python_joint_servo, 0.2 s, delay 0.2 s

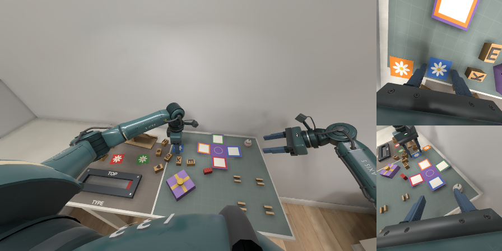R joints 43 37 -30 76 -85 80 -65, 552 -187 923, 13 78 -62, 99 -16 0, 70. L joints 53 36 -59 90 -119 96 -31, 492 201 838, 0 -1 -100, -96 -27 0, 61. Torso joints 397. Base. Camera 110 26 1333, 72 23 -65, 30 -95 0
right.servo_j([0.754, 0.649, -0.529, 1.330, -1.486, 1.393, -1.135])
right.gripper.move(0.070)
left.servo_j([0.926, 0.629, -1.028, 1.567, -2.079, 1.674, -0.533])
left.gripper.move(0.061)
torso.move(0.397)
base.move(0.000, 0.000, 0.000)

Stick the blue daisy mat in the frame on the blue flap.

right.servo_j([0.757, 0.646, -0.531, 1.322, -1.487, 1.394, -1.137])
left.servo_j([0.911, 0.620, -1.041, 1.536, -2.093, 1.642, -0.548])
